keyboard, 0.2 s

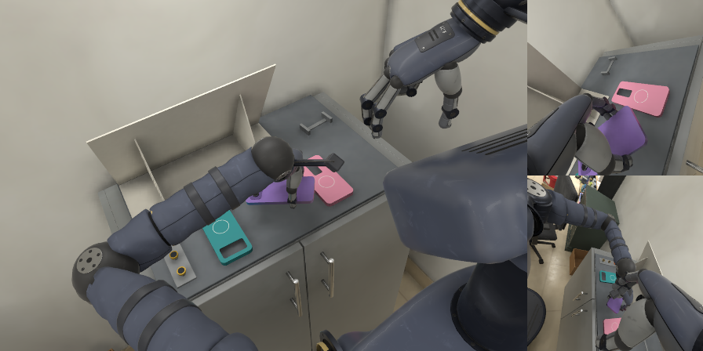R 159 372 431, 1 100 0, -100 1 1, 77, tips 15 1 124, 24 93 125, 6 93 126, -10 40 66, -22 39 59. L -10 651 574, 0 100 1, -14 1 -99, 65, tips 15 -7 124, 24 -87 126, 6 -87 125, -10 -43 56, -22 -42 51. Base. Camera 739, -9 72 69, 99 12 0

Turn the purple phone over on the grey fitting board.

R> x1 L> a8 f17 w2 q6 x15
